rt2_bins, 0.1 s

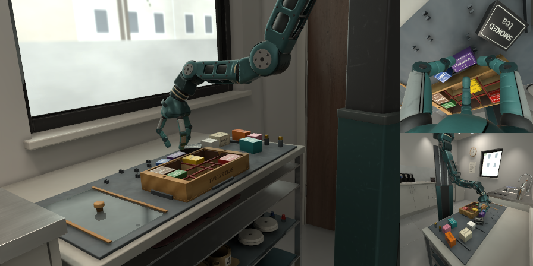R 489 245 88, 0 1 -100, -56 -83 0, 50, tips 0 -33 152, 29 17 153, -28 16 153. Base. Camera -572 655 381, 88 -41 -22, -43 -90 -6

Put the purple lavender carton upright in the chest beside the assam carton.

0 128 128 127 128 128 128 169 128 128 128 128 128 128 128 128 128 128 128 128
